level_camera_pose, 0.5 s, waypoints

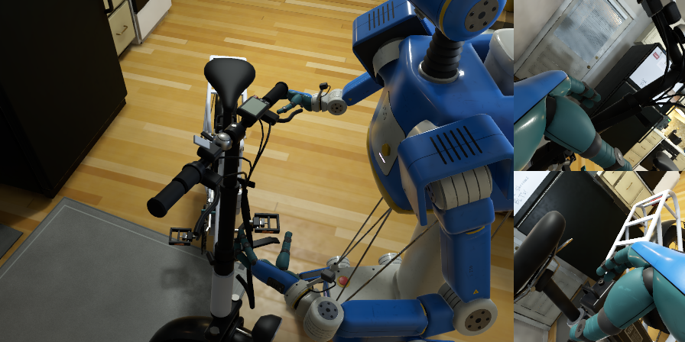R 49 1116 1317, -89 5 -46, -44 20 87, 80, tips 15 -1 125, 21 94 126, 4 94 125. L 10 919 630, -8 2 100, 99 13 8, 94, tips 15 8 124, 21 -101 125, 4 -101 125. Base. Camera 1905, -1 74 67, 100 1 0
R512779579411505454456520587080t500500500i500500500m500500500 L502730407492502600599513508094t500500500i500500500m500500500 B500500500

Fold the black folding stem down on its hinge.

R512779580411505454456520587080t500499500i500501500 L503730408492502600599513508095i500499500 B579489499
